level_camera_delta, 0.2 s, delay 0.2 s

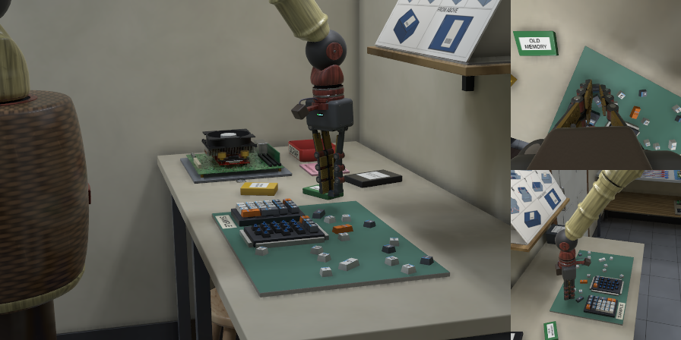R 149 416 1653, 4 100 1, 66 -2 -75, 15. Base. Camera 483, -1 23 97, 100 3 0

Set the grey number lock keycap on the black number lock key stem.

R438495406500538503498 B500500500
